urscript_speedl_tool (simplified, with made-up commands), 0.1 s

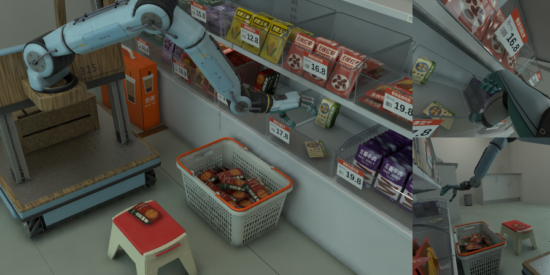R 316 838 1417, 62 78 10, 77 -63 14, 60, tips 15 9 124, 21 85 126, 4 84 125, -13 85 122, -28 87 109. Camera 1290, 0 54 84, 100 -1 0

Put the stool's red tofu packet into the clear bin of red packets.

speedl(in_tool([-0.087, -0.129, -0.140, 0.00, 0.00, 0.00]), a=5)
rq_move(96)
set_thumb([0.000, 0.000, 0.000])
set_index([0.000, 0.000, 0.000])
set_middle([0.000, 0.000, 0.000])
set_ring([0.000, 0.000, 0.000])
set_little([0.000, 0.000, 0.000])
